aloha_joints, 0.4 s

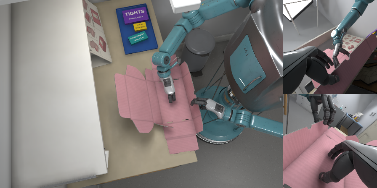R joints 46 22 -60 79 79 -64 -46, 422 -34 18, -16 4 -99, 7 100 3, 57, tips 16 11 124, 21 83 125, 3 83 125. L joints -26 22 -26 121 9 2 -5, 327 68 74, 62 -40 -68, -57 36 -73, 34, tips 15 -20 125, 21 -68 125, 4 -69 125. Torso joints 349. Base. Camera 641 353 1135, -5 -35 -94, -98 21 -2
[-0.459, 0.386, -0.449, 2.104, 0.151, 0.026, -0.085, 0.35, 0.015, -0.020, 0.125, 0.021, -0.068, 0.125, 0.004, -0.069, 0.125, 0.808, 0.388, -1.046, 1.379, 1.385, -1.122, -0.805, 0.60, 0.016, 0.011, 0.124, 0.021, 0.083, 0.125, 0.003, 0.083, 0.125, 0.349, 0.000, 0.000, 0.000]

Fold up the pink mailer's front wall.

[-0.360, 0.251, -0.405, 2.146, 0.128, -0.306, -0.098, 0.13, 0.014, -0.034, 0.123, 0.021, -0.068, 0.125, 0.004, -0.069, 0.125, 0.794, 0.385, -1.048, 1.355, 1.392, -1.116, -0.832, 0.61, 0.015, 0.010, 0.124, 0.021, 0.083, 0.125, 0.004, 0.084, 0.125, 0.349, 0.000, 0.000, 0.000]
